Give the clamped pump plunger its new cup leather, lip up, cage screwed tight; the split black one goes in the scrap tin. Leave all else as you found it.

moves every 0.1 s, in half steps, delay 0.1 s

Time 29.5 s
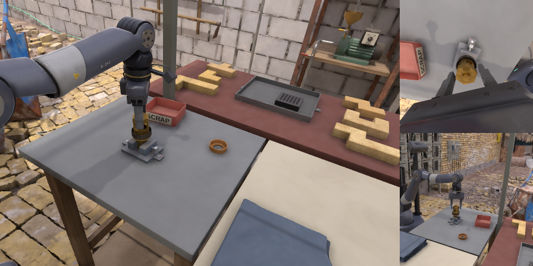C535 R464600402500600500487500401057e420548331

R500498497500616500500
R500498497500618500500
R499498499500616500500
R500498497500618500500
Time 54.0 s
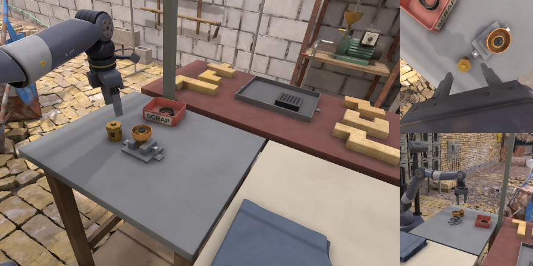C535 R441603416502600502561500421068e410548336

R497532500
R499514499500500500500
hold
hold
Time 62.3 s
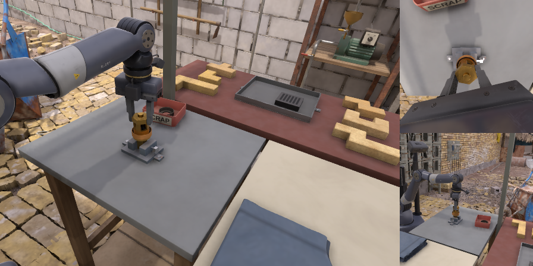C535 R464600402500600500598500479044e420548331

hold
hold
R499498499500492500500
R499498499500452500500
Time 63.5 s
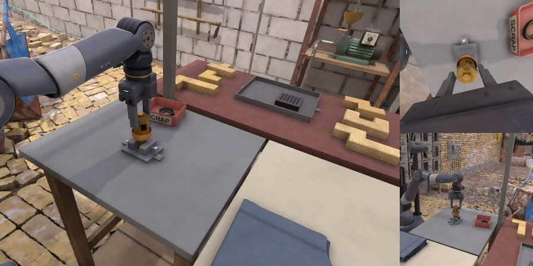C535 R464600402500600499513500599056e420548331

R500498497500384500500
R499498499501384501500
R499498499501382501500
R500498497500384500500
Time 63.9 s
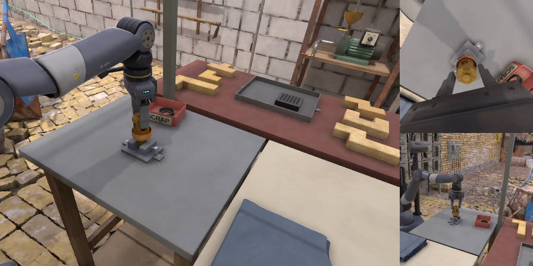C535 R464600402500600500432500574056e420548331

R500498497500382500500
R500498497500384500500
R500498497501384499500
R500498497501386499500
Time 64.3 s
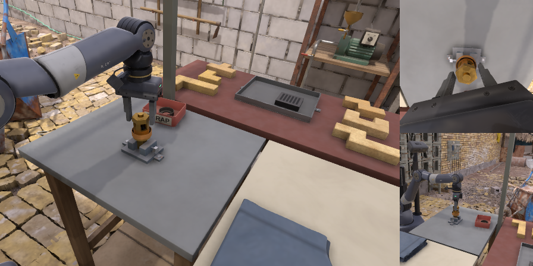C535 R464600402500600500400500496056e420548331

R499498499500382500500
R499500499500384500500
R500500497500382500500
R500498497500384500500
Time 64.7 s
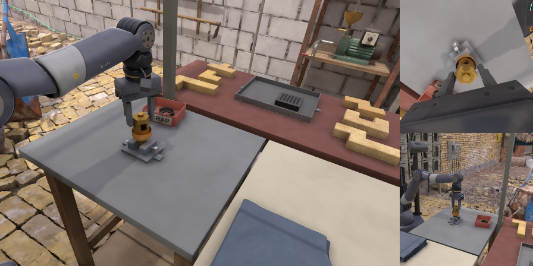C535 R464600402500600500440500420056e420548331

R500498497500384500500
R499498499501382499500
R499498496501392499474
R500498497500432500500
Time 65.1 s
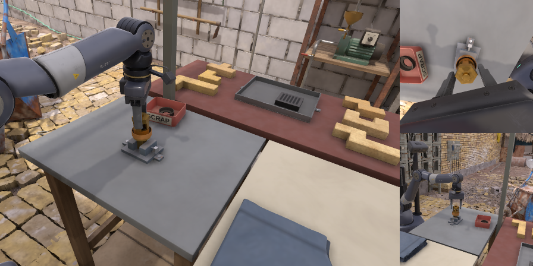C535 R464600402500600500520500402052e420548331

R500498497
hold
R500498497500500500500
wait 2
R500498497500550500500
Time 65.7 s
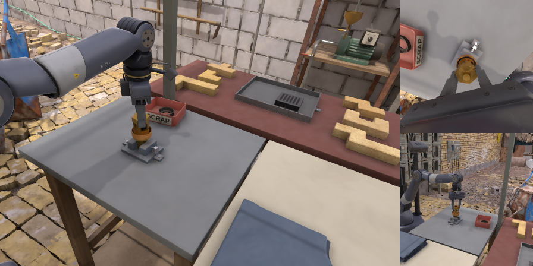C535 R464600402500600500531500405043e420548331

R500498497500598500500
R499498496500614500500
R499498496500616500500
R499498496500616500500
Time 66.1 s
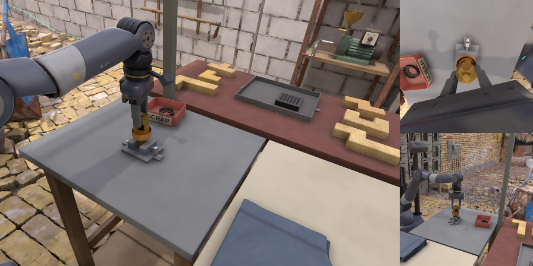C535 R464600402500600500464500407043e420548331

R499498496500616500500
R499498496500616500500
R500498494500616500500
R499498496500618500500
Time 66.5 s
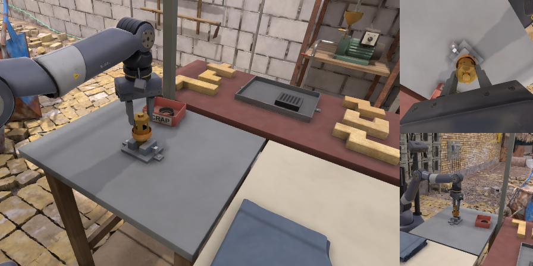C535 R464600402500600500405500467043e420548331

R499498496499618501500
R499498496499616501500
R499498496500616500500
R499498496500614500500
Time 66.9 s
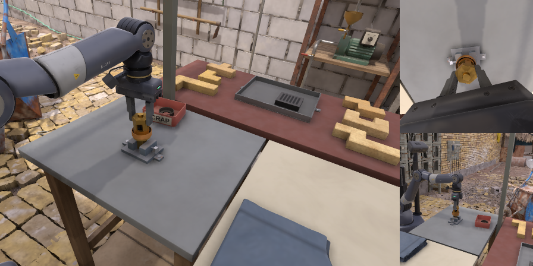C535 R464600402500600500414500552043e420548331

R499498496499616501500
R499498496499616501500
R499498496500618500500
R499498496500616500500
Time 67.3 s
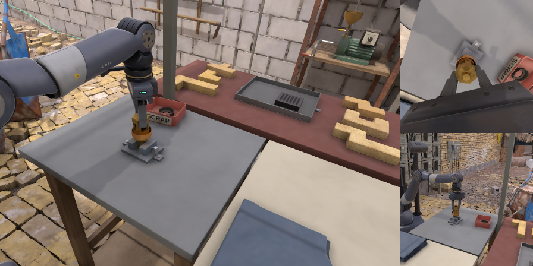C535 R465600402500600500484500599043e420548331

R499498496500616500500
R499498496500618500500
R499498496500616500500
R499498496499618501500
